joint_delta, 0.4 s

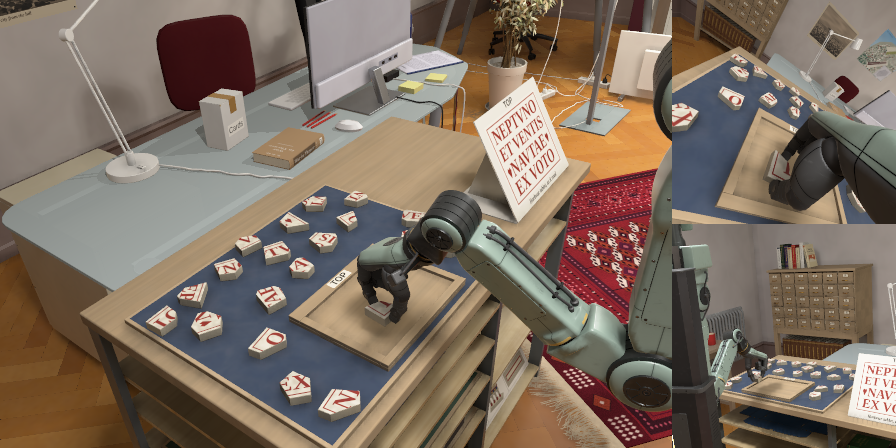R joints 7 -8 137 -17 -94 21, 460 -87 87, 0 -1 -100, 83 -56 1, 20, tips 19 29 148, 20 83 150, 8 54 75, -14 51 68. Torso joints 676. Base. Camera 276 681 777, 27 -79 -55, -96 -29 -5

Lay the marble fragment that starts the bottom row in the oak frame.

R474464501531543483485t502517496i502484496m500499501r500500500 B500500500
